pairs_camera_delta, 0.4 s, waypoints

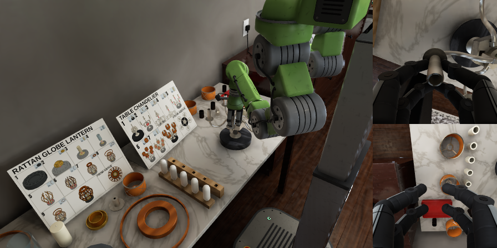R 497 -372 1465, 8 81 58, -65 48 -58, 22, tips 18 -19 147, 18 19 147, -18 19 147, -18 -19 147. L 221 -6 1194, 7 81 58, 33 -56 76, 13, tips 18 14 147, 18 -15 146, -18 -5 146, -18 5 146. Base. Camera 923, -8 -81 -58

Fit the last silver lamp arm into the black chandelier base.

R: position x=+0 y=+0 z=+0 rotation rx=+0.1 ry=+0.0 rz=-0.1 grip=-1 thumb thumb_x=+0 thumb_y=+0 thumb_z=+0 index index_x=+0 index_y=+0 index_z=+0 middle middle_x=+0 middle_y=+0 middle_z=+0 ring ring_x=+0 ring_y=+0 ring_z=+0 | L: position x=+1 y=+8 z=+6 rotation rx=-0.1 ry=+0.0 rz=-0.4 grip=-13 thumb thumb_x=+0 thumb_y=-16 thumb_z=-7 index index_x=+0 index_y=+21 index_z=-9 middle middle_x=+0 middle_y=+21 middle_z=-11 ring ring_x=+0 ring_y=-21 ring_z=-11
